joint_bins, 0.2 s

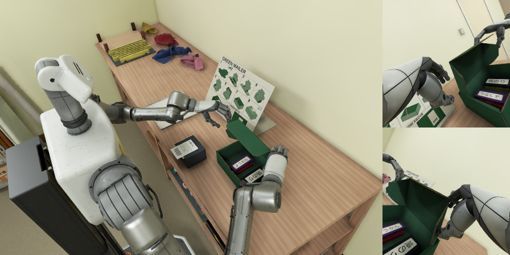R joints 8 44 -24 123 30 -28 25, 608 -194 187, 47 48 -74, 70 31 65, 68, tips 12 9 134, 25 93 136, 7 93 136, -12 94 131. L joints 18 44 -37 125 23 -36 33, 595 109 181, 37 -44 -82, -69 46 -56, 42, tips 14 -22 134, 25 -80 135, 7 -81 135, -12 -81 131. Torso joints 798. Base. Camera 92 -659 1016, 30 67 -68, 85 -51 -13

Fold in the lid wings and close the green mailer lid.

128 128 128 128 128 128 128 167 128 128 128 128 128 128 128 128 128 128 128 128 136 124 126 111 141 155 120 125 127 133 128 128 122 128 128 122 128 128 122 128 128 128 128 128
